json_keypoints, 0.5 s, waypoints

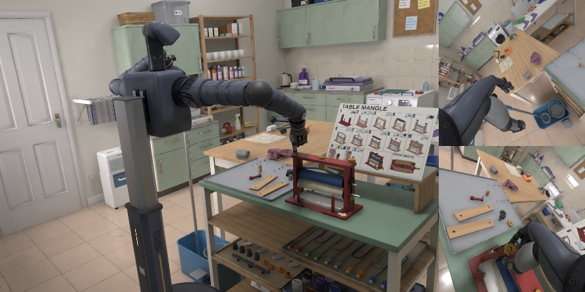R 436 -433 232, -1 -1 -100, 82 57 -1, 22, tips 15 21 124, 15 72 126, 7 43 74, -10 40 66, -22 39 59. L 410 345 512, 0 1 -100, -100 0 0, 75, tips 15 -2 125, 24 -92 125, 6 -92 126, -10 -40 66, -21 -40 59. Base. Camera -815 -1355 701, 63 73 -26, 74 -67 -8
{"right": {"points": [437.0, -431.5, 352.4, 419.1, -444.5, 232.6, 453.3, -421.0, 232.1], "thumb": [15.0, 21.3, 124.4], "index": [15.2, 72.2, 125.6], "middle": [6.5, 43.4, 73.9], "ring": [-9.7, 40.2, 66.0], "little": [-21.5, 39.0, 59.4]}, "left": {"points": [410.3, 344.4, 631.9, 362.7, 345.2, 511.9, 457.9, 345.0, 511.9], "thumb": [15.4, -1.8, 124.6], "index": [23.8, -91.9, 125.3], "middle": [6.2, -92.1, 125.6], "ring": [-10.0, -40.2, 66.3], "little": [-21.0, -39.6, 59.4]}, "base": [0.0, 0.0, 0.000]}

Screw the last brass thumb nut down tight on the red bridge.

{"right": {"points": [436.7, -431.9, 352.5, 428.2, -451.3, 232.6, 445.1, -413.5, 232.4], "thumb": [14.9, 21.4, 124.3], "index": [15.0, 71.7, 125.6], "middle": [6.5, 43.5, 74.2], "ring": [-9.7, 40.2, 65.5], "little": [-21.3, 39.2, 59.1]}, "left": {"points": [410.2, 345.6, 631.8, 362.8, 345.2, 511.6, 458.2, 345.3, 511.9], "thumb": [15.4, -1.7, 124.6], "index": [23.8, -91.9, 125.2], "middle": [6.2, -92.2, 125.6], "ring": [-10.0, -39.5, 66.9], "little": [-21.4, -39.5, 58.7]}, "base": [0.0, -0.1, 0.000]}
